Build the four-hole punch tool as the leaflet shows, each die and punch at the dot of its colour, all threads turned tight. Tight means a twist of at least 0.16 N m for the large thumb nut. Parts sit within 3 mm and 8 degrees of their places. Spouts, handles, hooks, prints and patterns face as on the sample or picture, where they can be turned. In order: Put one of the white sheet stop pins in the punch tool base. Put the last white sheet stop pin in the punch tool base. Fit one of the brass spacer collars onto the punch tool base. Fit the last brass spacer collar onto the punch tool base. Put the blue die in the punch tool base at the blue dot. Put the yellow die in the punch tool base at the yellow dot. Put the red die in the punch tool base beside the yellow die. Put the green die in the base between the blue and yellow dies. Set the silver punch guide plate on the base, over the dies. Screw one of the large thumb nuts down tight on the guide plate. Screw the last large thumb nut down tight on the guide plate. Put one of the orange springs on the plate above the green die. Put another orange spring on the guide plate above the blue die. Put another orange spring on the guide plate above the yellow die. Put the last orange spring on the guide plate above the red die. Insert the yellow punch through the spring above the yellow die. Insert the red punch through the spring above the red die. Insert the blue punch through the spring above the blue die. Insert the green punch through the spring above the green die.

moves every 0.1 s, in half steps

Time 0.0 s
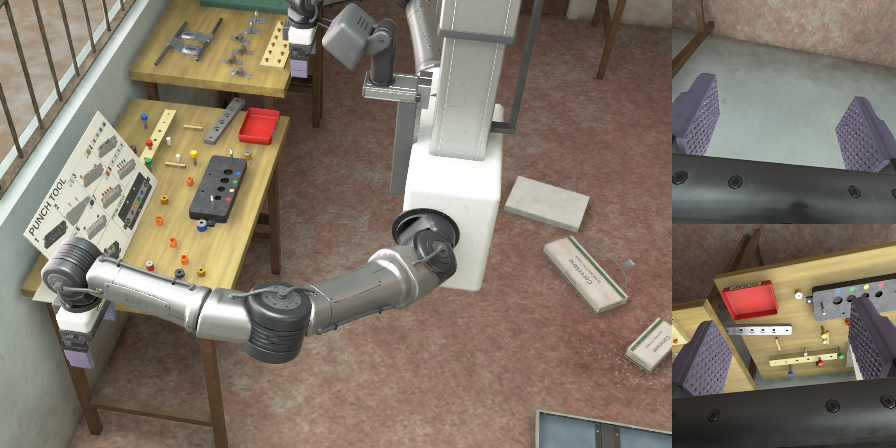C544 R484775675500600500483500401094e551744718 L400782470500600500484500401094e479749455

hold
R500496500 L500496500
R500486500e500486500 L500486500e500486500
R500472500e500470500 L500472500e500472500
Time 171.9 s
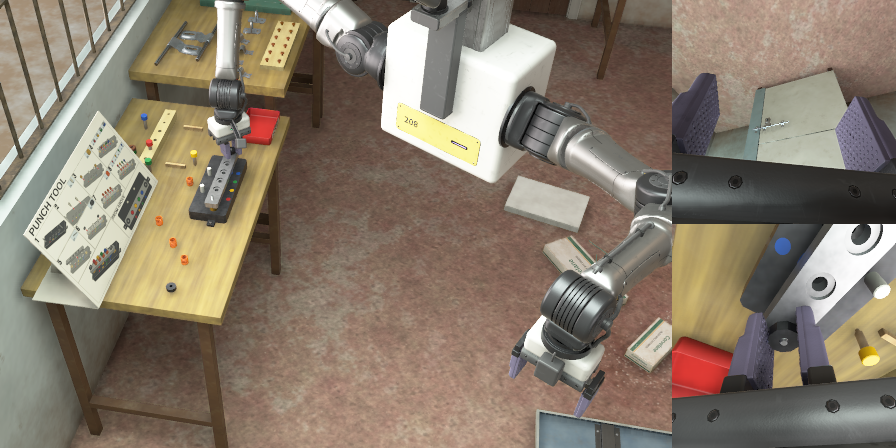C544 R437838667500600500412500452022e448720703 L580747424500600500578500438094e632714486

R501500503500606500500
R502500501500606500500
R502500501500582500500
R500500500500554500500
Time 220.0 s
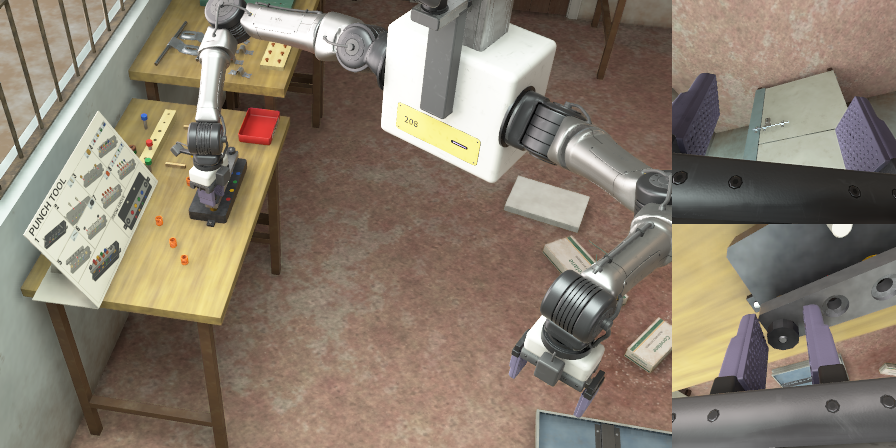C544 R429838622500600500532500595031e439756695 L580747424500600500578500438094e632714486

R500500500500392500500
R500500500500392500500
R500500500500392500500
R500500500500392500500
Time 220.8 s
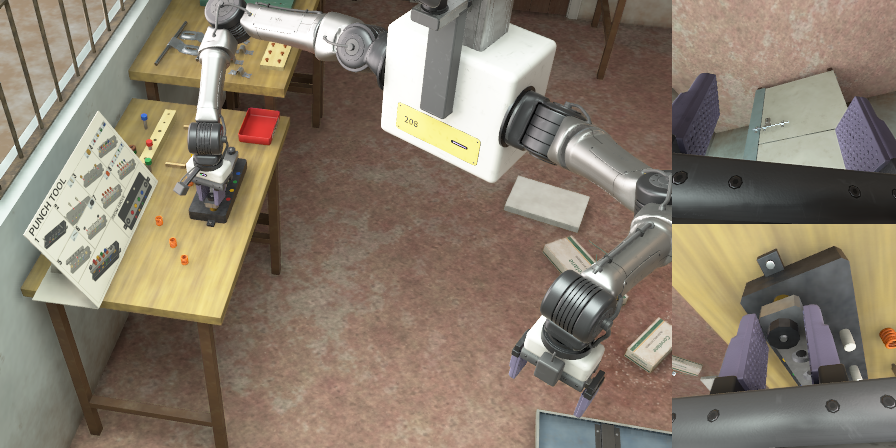C544 R429838622500600500404500528031e439756695 L580747424500600500578500438094e632714486

R500500500500392500500
R500500500500392500500
R500500500500392500500
R500500500500392500500
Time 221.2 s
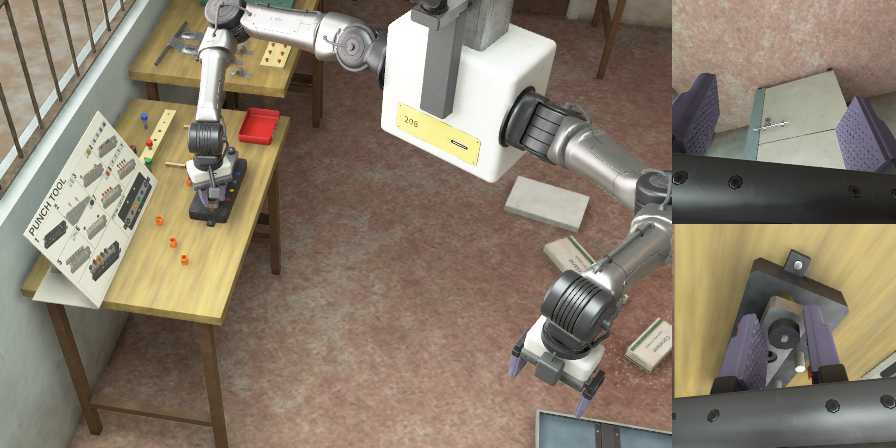C544 R429838622500600500409500458031e439756695 L580747424500600500578500438094e632714486

R500500500500392500500
R500500500500392500500
R500500500500394500500
R500500500500394500500
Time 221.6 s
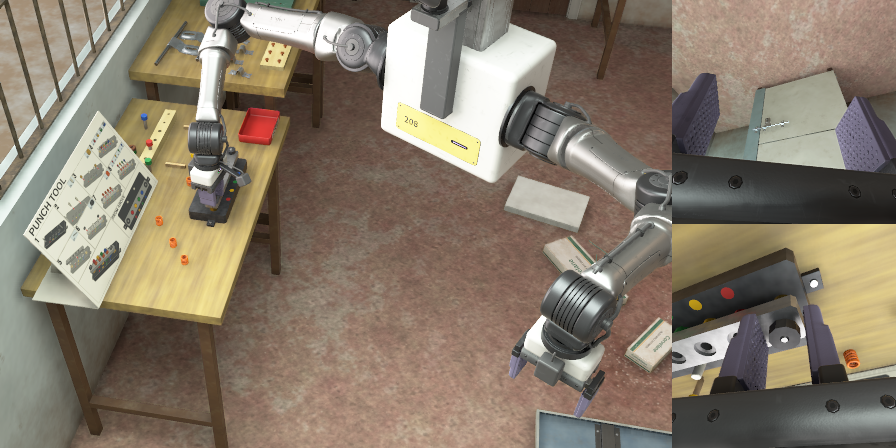C544 R429838622500600500467500406031e439756695 L580747424500600500578500438094e632714486

R500500500500392500500
R500500500500392500500
R500500500500392500500
R500500500500392500500
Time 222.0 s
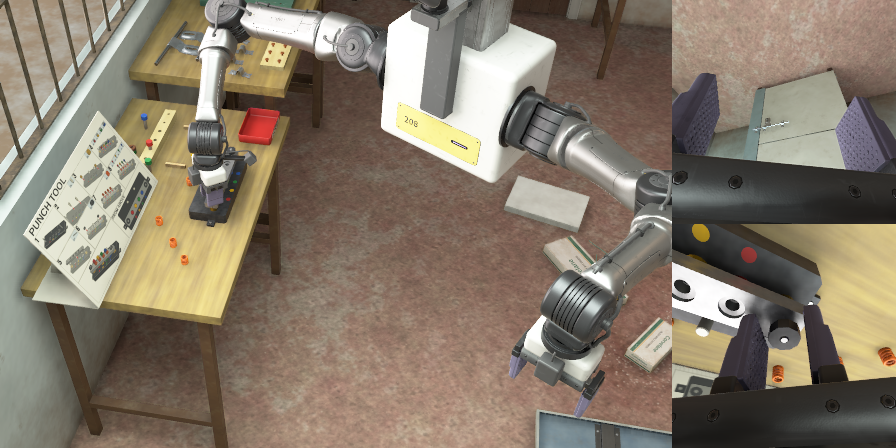C544 R429838622500600500554500416031e439756695 L580747424500600500578500438094e632714486

R500500500500396500500
R500500500500414500500
R500500500500438500500
R500500500500466500500
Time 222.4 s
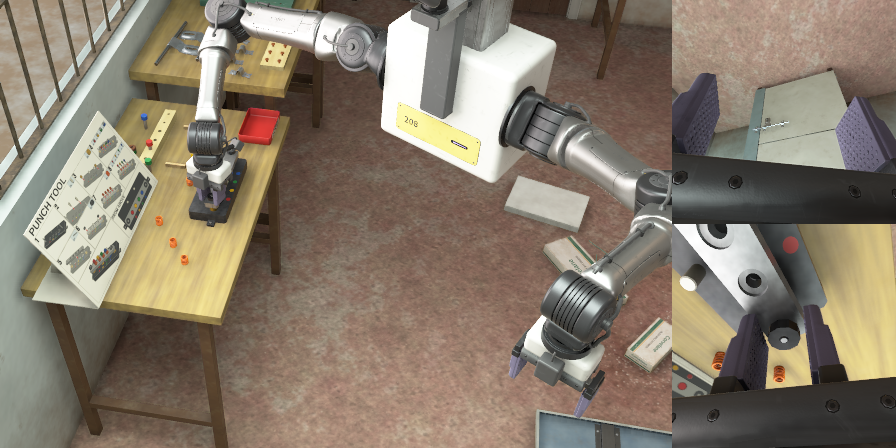C544 R429838622500600500591499458031e439756695 L580747424500600500578500438094e632714486

hold
hold
R500500500500500500469
hold
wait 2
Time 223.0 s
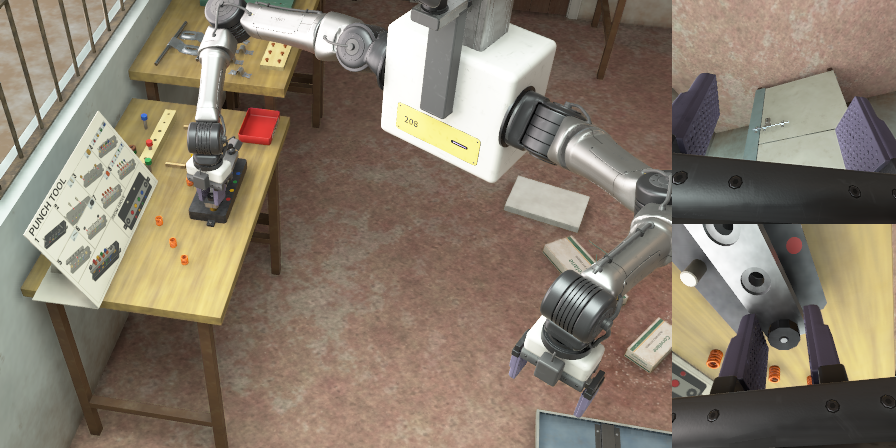C544 R429838622500600500592499460031e439756695 L580747424500600500578500438094e632714486

hold
hold
hold
hold
R500500500500504500500
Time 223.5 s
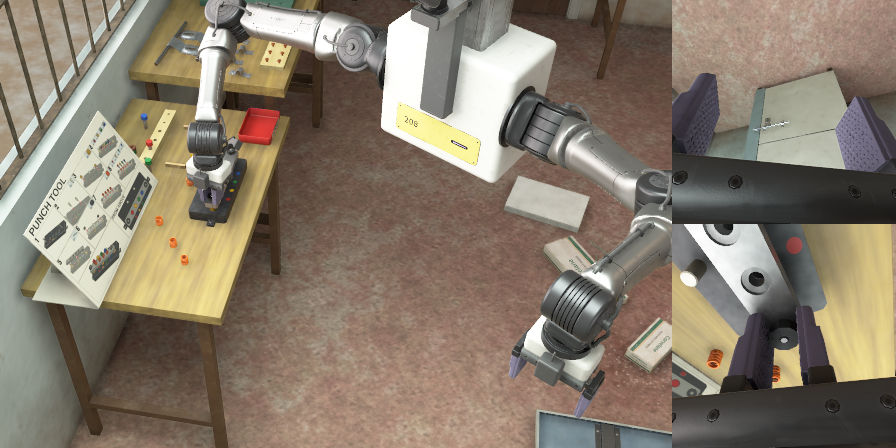C544 R429838622500600500592500460022e439756695 L580747424500600500578500438094e632714486

R500500500500524500500
R500500500500546500500
R500500500500574500500
R500500500500596500500
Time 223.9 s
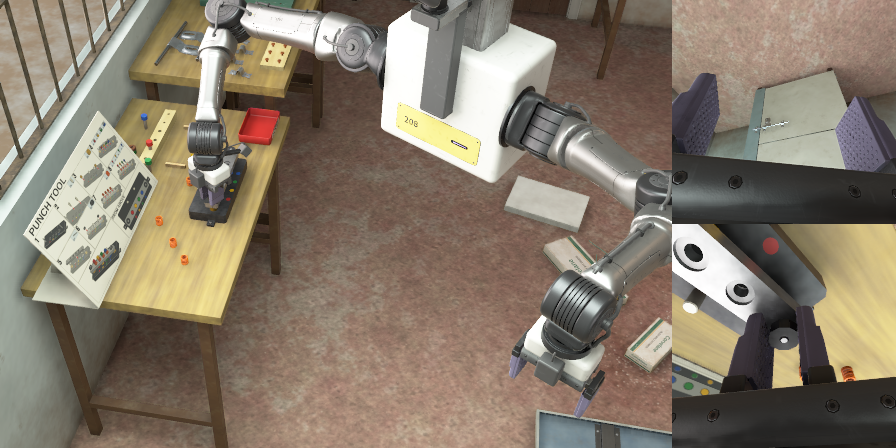C544 R429838622500600500567500425022e439756695 L580747424500600500578500438094e632714486

R500500500500606500500
R500500500500608500500
R500500500500608500500
R500500500500608500500e497496497
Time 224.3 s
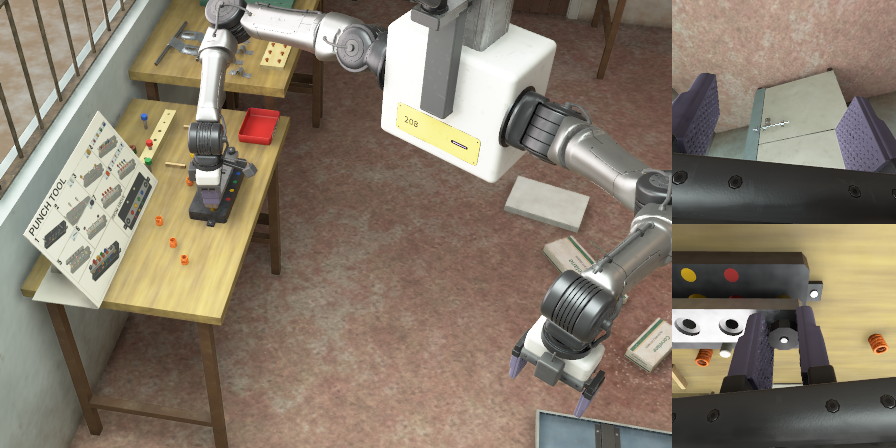C544 R429838622500600500503500400022e440756695 L580747424500600500578500438094e632714486

R500500500500608500500
R500500500500608500500
R500500500500608500500
R500500500500608500500
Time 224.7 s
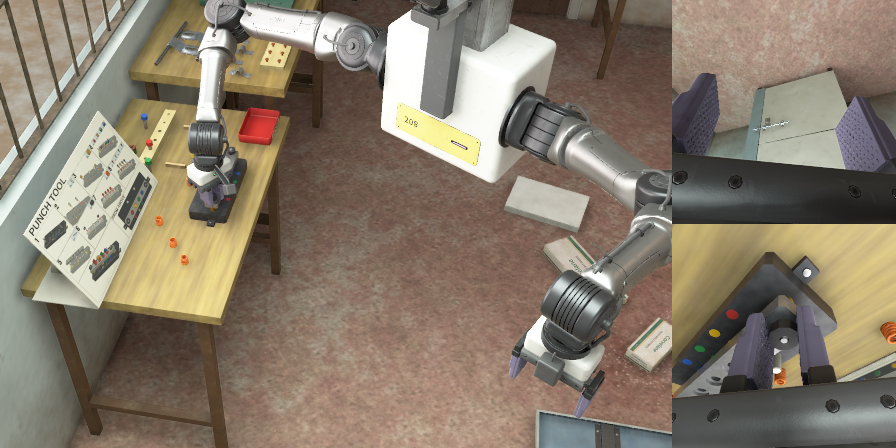C544 R429838622499600500423500437022e439756695 L580747424500600500578500438094e632714486

R499500502498608499500
R501500503498608499500
R501500503500608500500
R502500501501608498500
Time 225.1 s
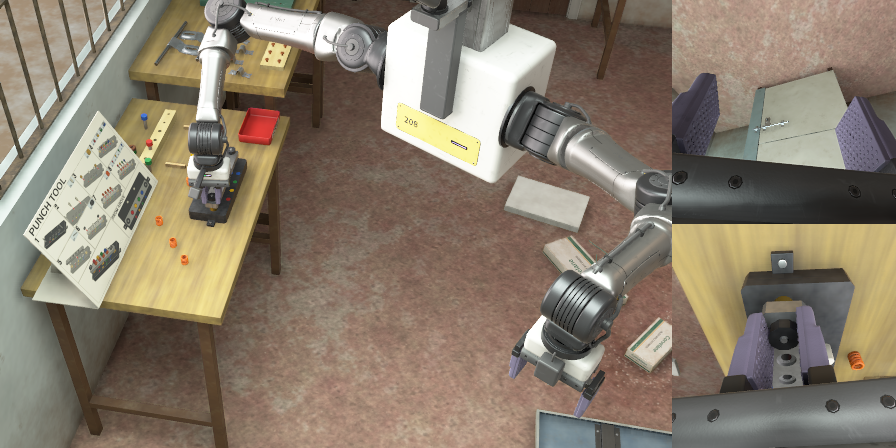C544 R429838622499600500400499502022e439756695 L580746424500600500578500438094e632714486

R502500501501608498500
R502500501501608498500
R502500501500608500500
R502500501500608500500
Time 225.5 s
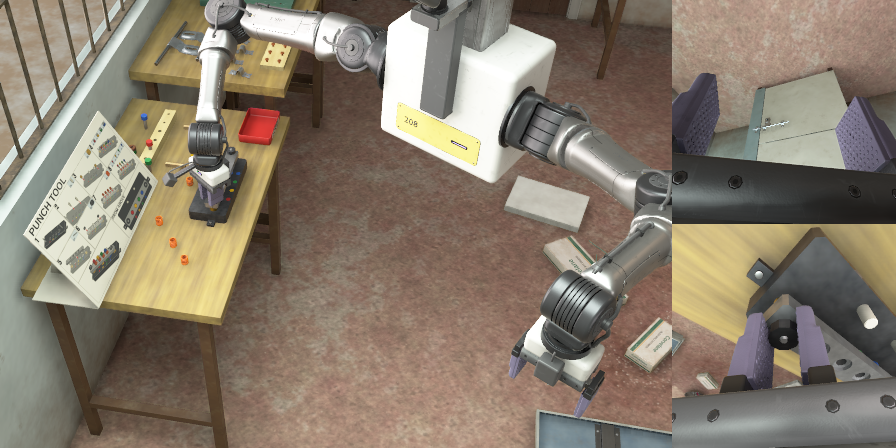C544 R429838622499600500432499574022e439756695 L580746424500600500578500438094e632714486

R502500501498608499500
R502500501498608499500
R502500501498608499500
R502500501498608499500
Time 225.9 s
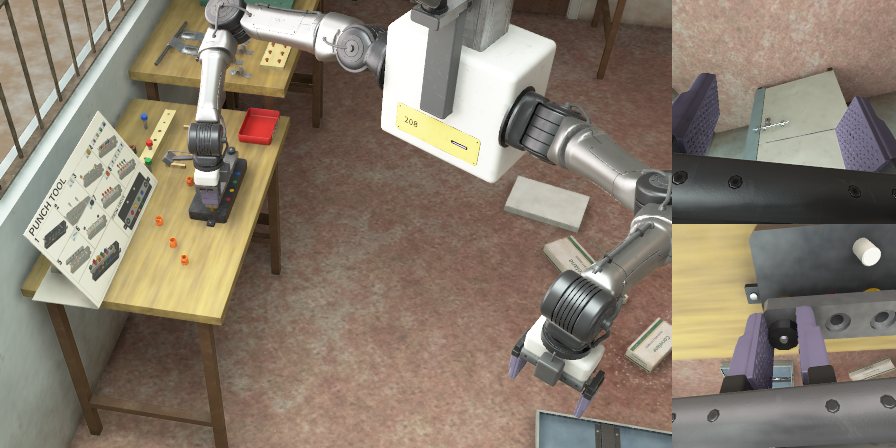C544 R429838622500600500517500599022e440757695 L580746424500600500578500438094e632714486

R502500501498608499500
R502500501500608500500
R502500501500610500500
R502500501500604500500
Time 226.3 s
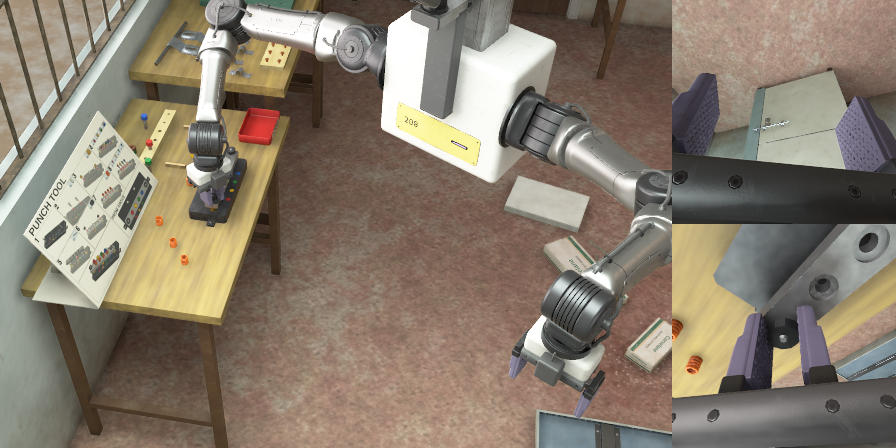C544 R429838622500600500576500565023e440757695 L580746424500600500578500438094e632714486

R499500502500574500500
R499500502500538500500
R502500501500522500500
R502500501500518500500
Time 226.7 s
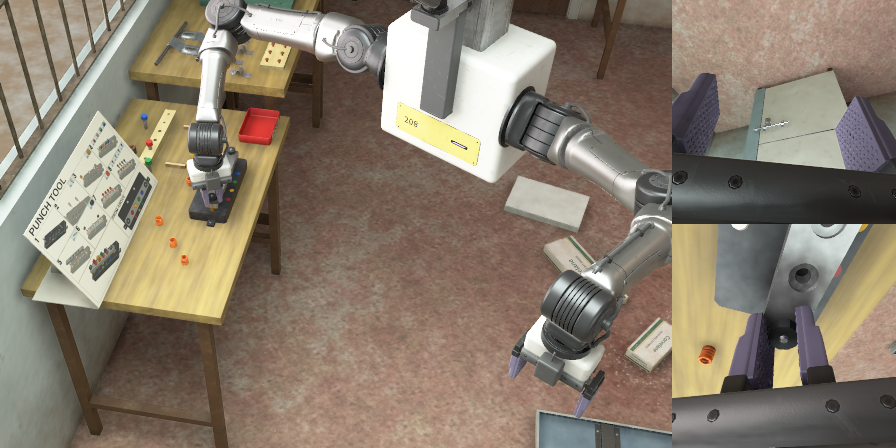C544 R429838622500600500595500531021e440757695 L580747424500600500578500438094e632714486

R502500501500518500500
R502500501500520500500
hold
R502500501500494500500
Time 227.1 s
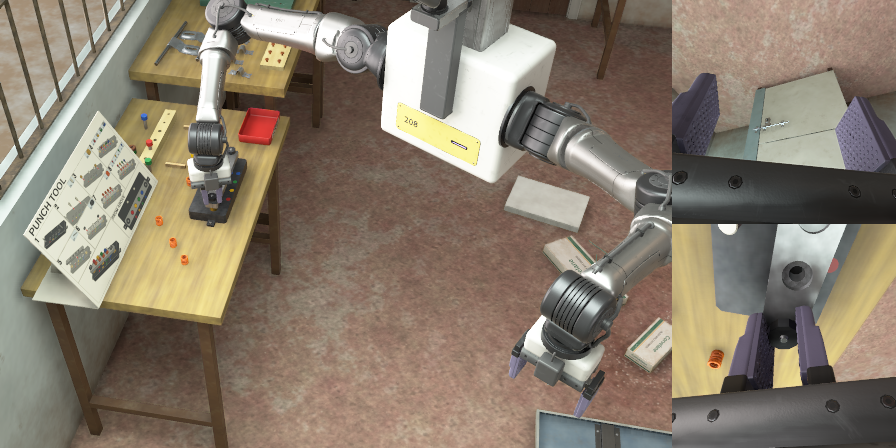C544 R429838622500600500597500524021e440757695 L580747424500600500578500438094e632714486

hold
hold
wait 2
R502500501500506500500
R502500501500512500500
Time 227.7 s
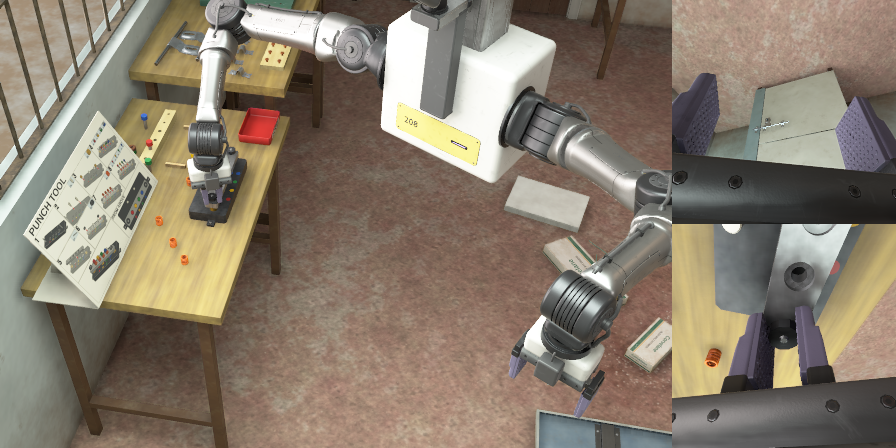C544 R429838622499600500597500526021e440757695 L580747424500600500578500438094e632714486

hold
hold
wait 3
R502500501500504500510
hold
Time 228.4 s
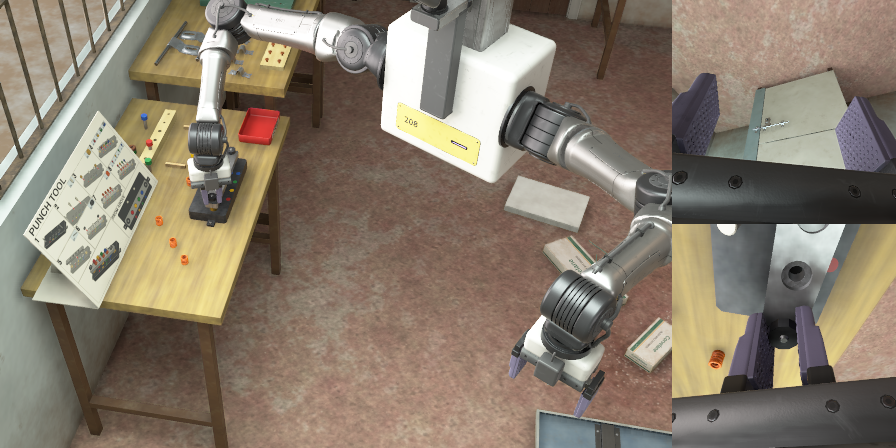C544 R429838622499600500597501522021e440757695 L580747424500600500578500438094e632714486

hold
hold
hold
hold
